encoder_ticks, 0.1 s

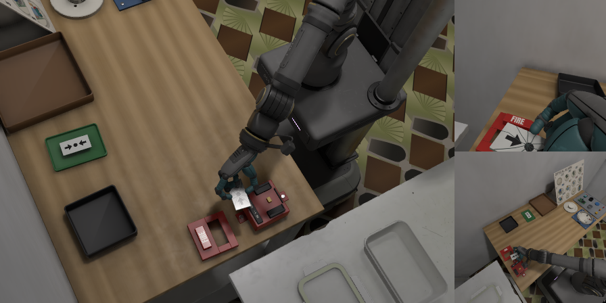R joints -12 3 19 122 -22 6 73, 461 268 94, 9 59 -80, 99 -16 -1, 18, tips 14 18 91, 14 59 92, 5 38 52. Torso joints 477. Base. Camera 794 589 1232, -29 -34 -90, -87 48 10
1915,2086,2267,3433,1802,2112,2881,18,14,18,91,14,59,92,5,38,52,477,0,0,2048

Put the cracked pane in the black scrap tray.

1882,2175,2184,3319,1625,2147,3063,3,14,21,89,15,52,90,5,38,53,477,0,0,2048
